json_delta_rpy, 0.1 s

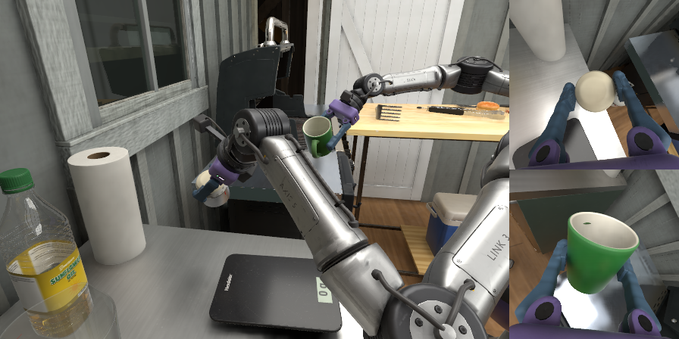R 550 202 171, 14 76 -64, 97 4 26, 77. L 467 599 172, 75 11 -66, 48 -76 43, 60. Camera -59 832 436, 77 -51 -39, -56 -83 -2

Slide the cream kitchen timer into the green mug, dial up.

{"right": {"position": {"x": 0.5, "y": -1.2, "z": 1.1}, "rotation": {"roll": -3.4, "pitch": -1.9, "yaw": 0.2}, "grip": 0.67}, "left": {"position": {"x": 1.2, "y": -23.0, "z": 7.6}, "rotation": {"roll": -2.2, "pitch": -2.4, "yaw": -2.1}, "grip": 0.51}}
